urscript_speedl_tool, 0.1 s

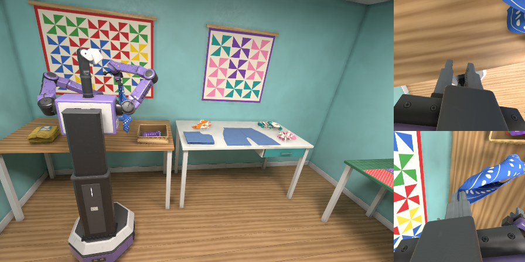R -655 337 1713, -5 76 64, 42 60 -68, 2. L -772 639 1603, 3 98 17, 98 0 -19, 24. Base. Camera 881, 4 39 92, 100 -9 0

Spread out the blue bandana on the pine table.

speedl(in_tool([-0.003, -0.004, -0.001, 0.00, 0.00, 0.00]), a=5) # right
rq_move(254) # right
speedl(in_tool([-0.004, -0.003, -0.003, 0.00, 0.00, 0.00]), a=5) # left
rq_move(189) # left
set_base([-0.003, 0.000, -0.01])
